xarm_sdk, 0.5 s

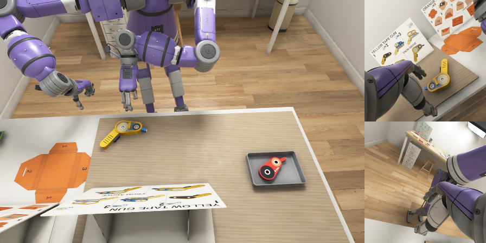R 203 -377 878, 0 0 -100, -87 49 0, 70, tips 15 4 124, 24 89 126, 6 89 125, -10 41 66. L 316 -188 939, 0 2 -100, -95 31 0, 86, tips 15 4 124, 24 -97 126, 6 -97 126, -10 -40 66. Base. Camera 941 -165 1591, -56 18 -81, 30 95 0
right.set_servo_cartesian([203.0, -377.3, 877.9, -180.0, -0.1, -119.6])
right.set_gripper_position(623)
right.move_thumb(15.4, 3.9, 124.1)
right.move_index(23.9, 89.3, 125.5)
right.move_middle(6.3, 89.3, 125.3)
right.move_ring(-10.2, 40.7, 65.7)
left.set_servo_cartesian([316.1, -188.2, 939.4, 179.9, 1.0, -107.9])
left.set_gripper_position(760)
left.move_thumb(15.0, 3.7, 124.3)
left.move_index(23.6, -97.4, 125.6)
left.move_middle(5.9, -96.9, 125.6)
left.move_ring(-9.6, -40.4, 66.0)
base.move(0.0, 0.0, 0.0)

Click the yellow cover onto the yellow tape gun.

finish()
